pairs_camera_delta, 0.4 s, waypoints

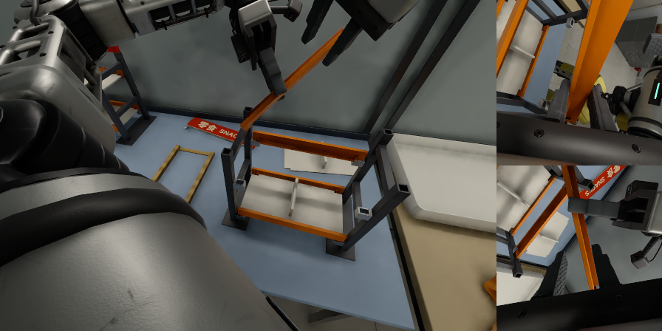R 102 -170 280, -7 14 99, -66 -75 6, 34. L 52 -132 352, 36 93 -1, -8 2 -100, 26. Base. Head 45 49. Camera 532, 0 -66 -75

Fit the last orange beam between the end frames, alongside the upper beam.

R: position x=+0 y=+0 z=+0 | L: position x=+6 y=-1 z=-4 rotation rx=-0.5 ry=+0.9 rz=-0.1 grip=-10 | base forward=+0 left=+0 turn_left=+0.0
